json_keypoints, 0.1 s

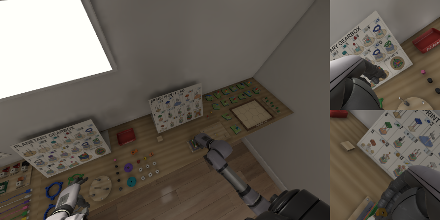R 320 -333 106, 0 0 -100, 100 7 0, 11, tips 15 33 124, 22 60 125, 5 58 125, -12 43 55, -28 40 51. L 369 320 220, 0 0 -100, -100 0 0, 96, tips 15 12 123, 26 -105 124, 5 -106 125, -16 -106 122, -40 -102 103. Base. Head -28 58. Camera 221 -32 910, 47 -25 -85, -47 -88 0
{"right": {"points": [320.2, -333.1, 225.6, 304.5, -334.0, 105.7, 335.0, -331.8, 105.6], "thumb": [15.2, 33.4, 123.8], "index": [21.6, 59.6, 125.0], "middle": [5.0, 58.4, 125.0], "ring": [-11.8, 43.5, 55.4], "little": [-27.6, 39.6, 51.1]}, "left": {"points": [369.3, 319.6, 339.9, 311.3, 319.6, 219.9, 427.3, 319.6, 219.9], "thumb": [15.0, 12.0, 123.1], "index": [25.9, -105.4, 124.4], "middle": [5.0, -106.2, 125.3], "ring": [-16.1, -106.3, 121.7], "little": [-39.7, -102.0, 103.2]}, "base": [0.0, 0.0, 0.000], "head": [-0.488, 1.013]}

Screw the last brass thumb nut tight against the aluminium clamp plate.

{"right": {"points": [319.7, -333.8, 227.6, 305.2, -341.1, 107.7, 333.4, -326.4, 107.6], "thumb": [15.0, 32.9, 123.7], "index": [21.5, 60.2, 125.0], "middle": [5.0, 59.4, 125.0], "ring": [-11.6, 43.5, 55.4], "little": [-27.4, 39.6, 51.0]}, "left": {"points": [369.3, 319.5, 339.9, 311.3, 319.5, 219.9, 427.3, 319.5, 219.9]}, "base": [0.1, 0.0, 0.000]}
